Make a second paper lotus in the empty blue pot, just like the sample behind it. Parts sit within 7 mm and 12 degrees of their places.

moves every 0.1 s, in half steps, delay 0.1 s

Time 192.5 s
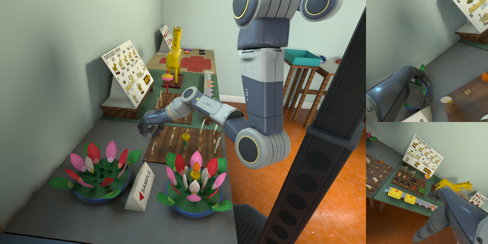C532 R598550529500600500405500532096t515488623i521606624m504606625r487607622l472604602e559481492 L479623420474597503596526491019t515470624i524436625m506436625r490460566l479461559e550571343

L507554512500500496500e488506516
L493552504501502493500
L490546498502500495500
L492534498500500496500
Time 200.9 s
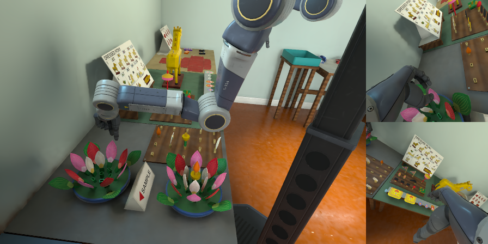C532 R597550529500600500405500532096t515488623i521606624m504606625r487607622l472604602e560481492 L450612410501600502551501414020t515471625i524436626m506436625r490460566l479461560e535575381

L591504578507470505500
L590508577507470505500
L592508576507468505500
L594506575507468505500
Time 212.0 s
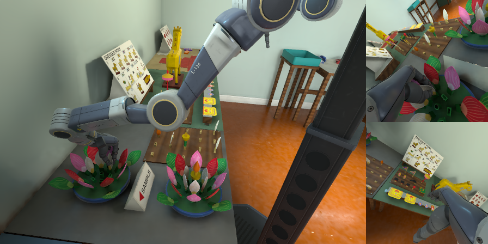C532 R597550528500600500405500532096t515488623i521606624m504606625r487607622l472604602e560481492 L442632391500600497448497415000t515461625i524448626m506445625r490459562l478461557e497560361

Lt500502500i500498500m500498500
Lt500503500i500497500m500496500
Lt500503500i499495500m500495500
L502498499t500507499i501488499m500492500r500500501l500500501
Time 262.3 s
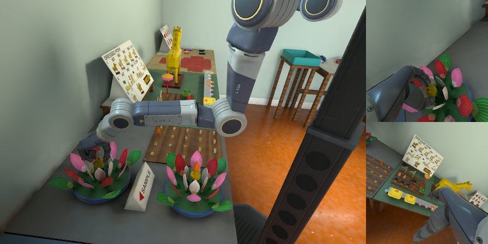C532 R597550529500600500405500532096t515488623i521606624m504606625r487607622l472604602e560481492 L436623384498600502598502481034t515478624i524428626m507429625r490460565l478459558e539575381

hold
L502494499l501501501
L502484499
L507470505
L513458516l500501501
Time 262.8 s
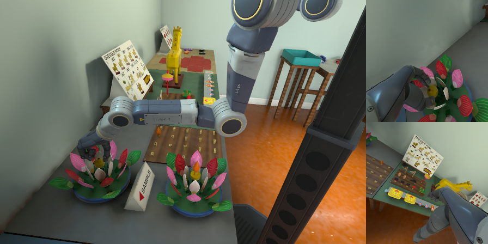C532 R597550529500600500405500532096t515488623i521606624m504606625r487607622l472604602e560481492 L436619384498600502598502481034t515478624i524428626m507429625r490460566l479460559e539575381

L525460539500498500500
L541470564
L552486581499498498500
L557498590499496498500
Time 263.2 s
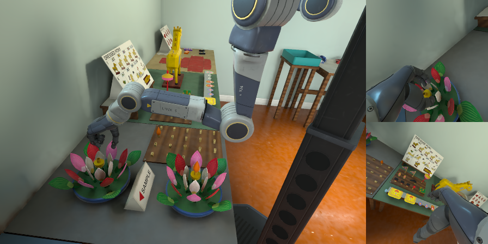C532 R597550529500600500405500532096t515488623i521606624m504606625r487607622l472604602e560481492 L444613397498600501598502482034t515478624i524428626m507429625r490460566l478461560e545576373

L556510593500496500500
L556518593500496500500
L556526593502496499500
L557530590501496497500
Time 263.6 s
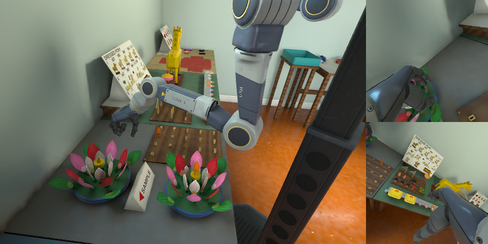C532 R597550529500600500405500532096t515488623i521606624m504606625r487607622l472604602e560481492 L458618420498600501599502485034t515478624i524428626m507429625r490460566l478461560e547576367

L556530588501496497500
L554530589500496500500
L555530591500496500500
L557530590502496499500e500498552
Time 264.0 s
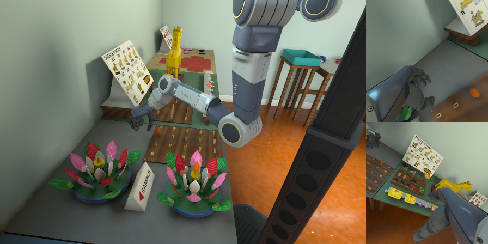C532 R597550529500600500405500532096t515488623i521606624m504606625r487607622l472604602e560481492 L468624438499600500599501488034t515478624i524428626m507429625r490460566l478461560e545576372

L553532583502496499500
L548536574
L533540553499498498500
L519546531
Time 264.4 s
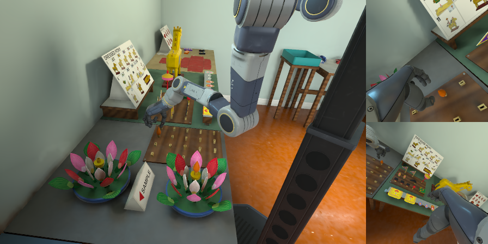C532 R598550529500600500405500532096t515488623i521606624m504606625r487607622l472604602e560481492 L478632454499600500599501490034t515478624i524428626m507429625r490460566l478461560e546575383

L507546510
L503542501
L501532497
L499518498
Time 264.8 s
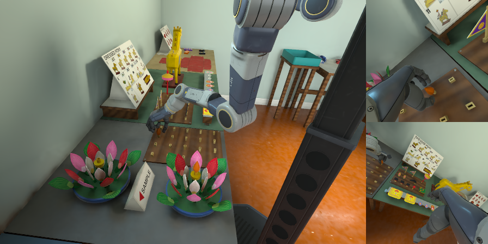C532 R597550529500600500405500532096t515488623i521606624m504606625r487607622l472604602e560481492 L479641456500600500600500490034t515478624i524428626m507429625r490460566l478461560e545574385

L499506498
hold
hold
Lt500495500i500506500m500505500
L501500497
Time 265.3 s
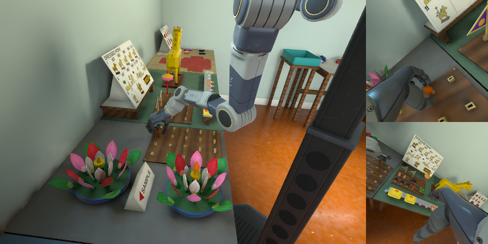C532 R598550529500600500405500532096t515488623i521606624m504606625r487607622l472604602e560481492 L479642456500600500600500490029t515475624i524432626m507431625r490460566l478461560e545574386

Lt500495500i500506500m500505500
Lt500496500i500506500m500505500
Lt500496500i500506500m500505500
Lt500496500i500507500m500505500
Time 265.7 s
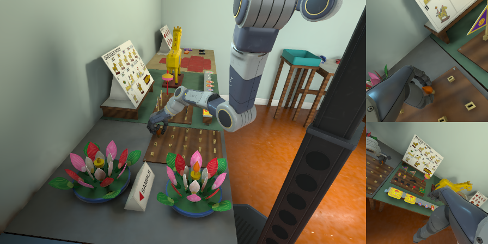C532 R598550529500600500405500532096t515488623i521606624m504606625r487607622l472604602e560481492 L479643456500600500600500490019t515471624i524438626m507437625r490460566l478461560e545574386

Lt500501500i500507500m500505500
Lt500498499i499502499m500501499
Lt500495499i499501499m500501499r500500498l501500498
Lr500500497
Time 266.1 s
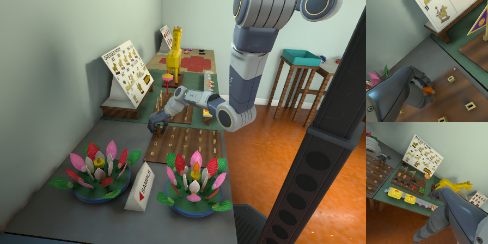C532 R597550529500600500405500532096t515488623i521606624m504606625r487607622l472604602e560481492 L479643456500600500600500490016t515471624i524441626m507439625r490460566l478461559e545574386

Lr500500497l501500498
Lr500499498l500499498
L501496497r500499498
L501490497
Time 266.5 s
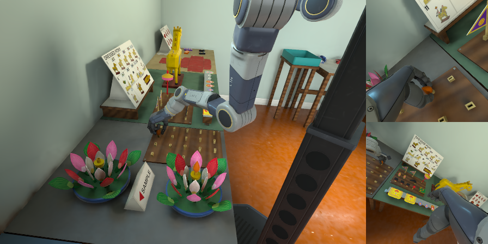C532 R598550529500600500405500532096t515488623i521606624m504606625r487607622l472604602e560481492 L479642456500600500600500490016t515470625i524440626m507438625r490459562l479460556e545574386

L501482497
L498466496
L493452490
L477444474
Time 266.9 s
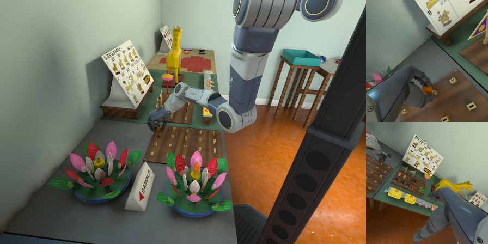C532 R598550529500600500405500532096t515488623i521606624m504606625r487607622l472604602e560481492 L478634454500600500599500490016t515470625i524440626m507438625r490459562l479460556e546574384

L458442455500502500500
L439448433
L429454418500504500500
L428458411
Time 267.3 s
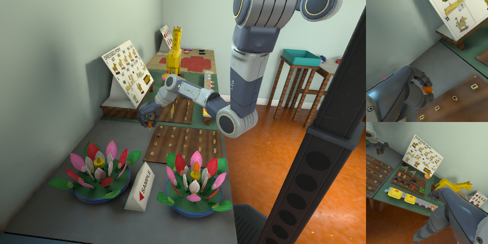C532 R598550529500600500405500532096t515488623i521606624m504606625r487607622l472604602e560481492 L466624442500600500599500488016t515470625i524440626m507438625r490459562l479460556e545575378

L431458408500504500500
L436456405501504502500
L439456403501504502500
L445460400498504501500
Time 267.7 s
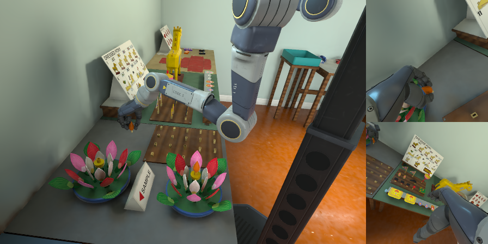C532 R597550529500600500405500532096t515488623i521606624m504606625r487607622l472604602e560481492 L452615421500600501599500485016t515470625i524440626m507438625r490459562l479460556e544576376

L448462398498504501500
L453470394500504500500
L456480392500504500500
L462488394498504501500e472494533
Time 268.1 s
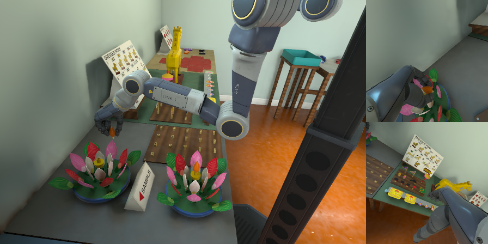C532 R597550529500600500405500532096t515488623i521606624m504606625r487607622l472604602e560481492 L441608398500600501598500483016t515470625i524440626m507438625r490459562l479460556e541575380

L470500405498504501500
L482514437
L490524464
L497522486
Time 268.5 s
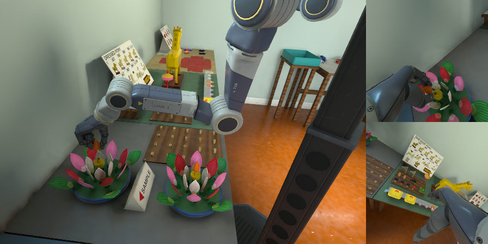C532 R597550528500600500405500532096t515488623i521606624m504606625r487607622l472604602e560481492 L435611383500600500598500481016t515470625i524440626m507438625r490459562l479460556e536574383

L502514495
hold
hold
hold
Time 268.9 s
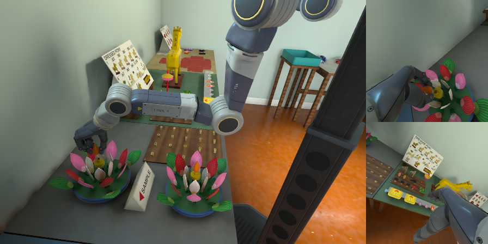C532 R597550529500600500405500532096t515488623i521606624m504606625r487607622l472604602e560481492 L436612383499600500598501481016t515470625i524440626m507438625r490459562l479460556e537574383

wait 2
L502502504496500500500
L502504508493500499500
L503506505
L503508501
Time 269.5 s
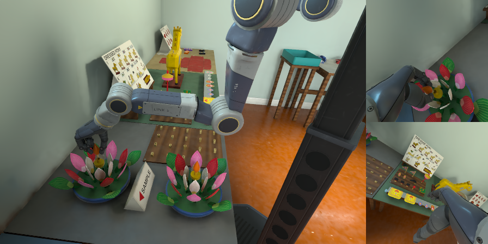C532 R597550528500600500405500532096t515488623i521606624m504606625r487607622l472604602e560481492 L436613384500600497598500481016t515470625i524440626m507438625r490459562l479460556e537575383

L502512499
L502512499
L502512499
L502514499
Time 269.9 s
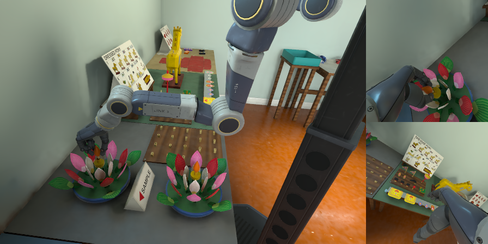C532 R597550528500600500405500532096t515488623i521606624m504606625r487607622l472604602e560481492 L436616384500600497598500481016t515470625i524440626m507438625r490459562l479460556e538575382

L502514499
L501510497
hold
L502502499
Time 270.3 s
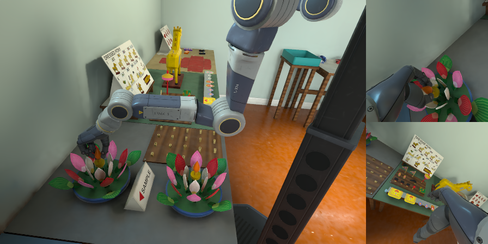C532 R597550529500600500405500532096t515488623i521606624m504606625r487607622l472604602e560481492 L436619384500600497598500481016t515470625i524440626m507438625r490459562l479460556e538575382

L502500499
Lt501496499r500500499
Lt501497499
Lt500499500i500501500m500501500r500499500
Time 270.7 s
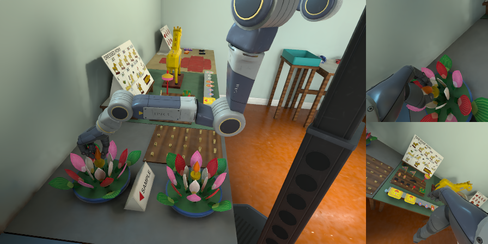C532 R597550529500600500405500532096t515488623i521606624m504606625r487607622l472604602e560481492 L436619384500600497598500481016t515470624i524440626m507438625r490459562l479460556e538575382

Lt500501500i500499500m500499500r500500501
Lt500502500i500498500m500498500
Lt500503500i500496500m500496500
Lt500504500i500495500m500495500
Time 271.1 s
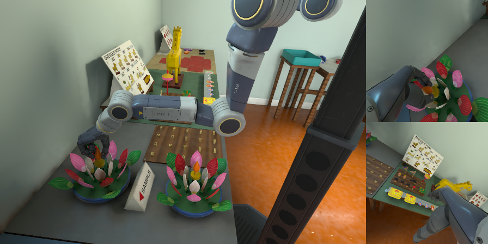C532 R597550529500600500405500532096t515488623i521606624m504606625r487607622l472604602e560481492 L436619384500600497598500481021t515472625i524438626m507436625r490459562l479460556e538575382

Lt500506500i500490500m500492500r500500502l500500501
Lt500504500m500494500l500500502
Lr500500502l500501502
Lr500500502l501501502
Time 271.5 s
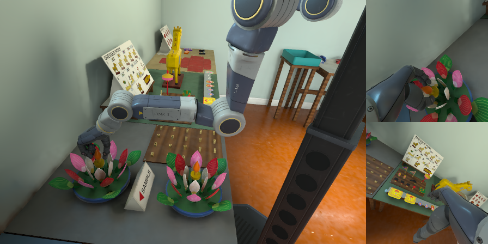C532 R597550529500600500405500532096t515488623i521606624m504606625r487607622l472604602e560481492 L436619384500600497598500481034t515477625i524429626m507429626r490459564l478460558e538575382

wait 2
L502498499
L502492499
L502482499
L502466499
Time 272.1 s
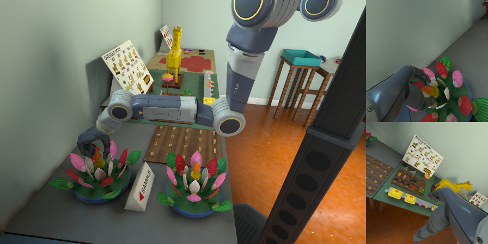C532 R597550529500600500405500532096t515488623i521606624m504606625r487607622l472604602e560481492 L436618384500600497598500481035t515478625i524428626m507428626r490459566l479461559e538575382

L501452497
L501436497
L504424500
L516418500
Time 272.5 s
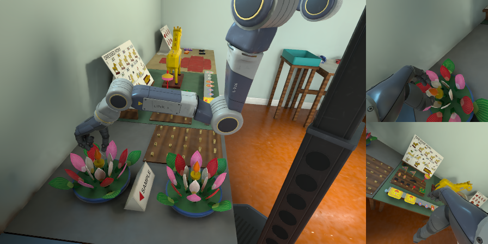C532 R597550528500600500405500532096t515488623i521606624m504606625r487607622l472604602e560481492 L436606384500600497598500481035t515478625i524428626m507428626r490459566l479461559e535574384

L531416499
L551426502
L564442502
L557460501
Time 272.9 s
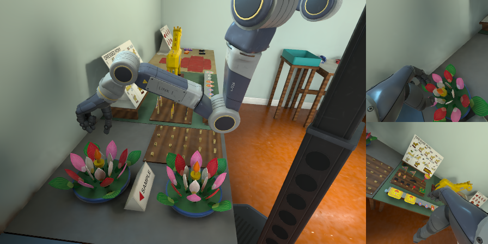C532 R597550529500600500405500532096t515488623i521606624m504606625r487607622l472604602e560481492 L446588385499600497598500481035t515478625i524428626m507428626r490459566l479461559e538575382

L539476502
L519490501
hold
hold
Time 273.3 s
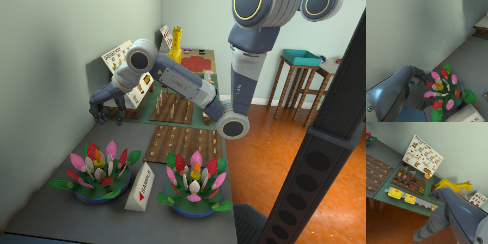C532 R597550529500600500405500532096t515488623i521606624m504606625r487607622l472604602e560481492 L451585385500600497598500481035t515478625i524428626m507428626r490459566l479461559e541575379

hold
hold
hold
hold
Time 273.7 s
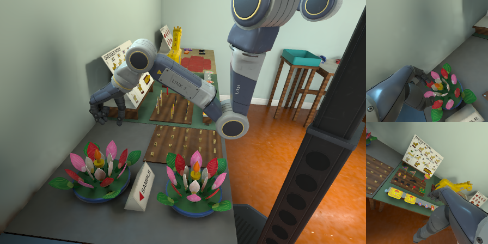C532 R597550528500600500405500532096t515488623i521606624m504606625r487607622l472604602e560481492 L451585385500600497598500481035t515478625i524428626m507428626r490459566l479461559e541575379

hold
hold
hold
hold
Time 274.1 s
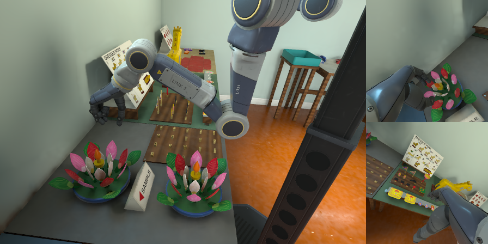C532 R597550529500600500405500532096t515488623i521606624m504606625r487607622l472604602e560481492 L451585385500600497598500481035t515478625i524428626m507428626r490459566l479461559e541575379

hold
hold
hold
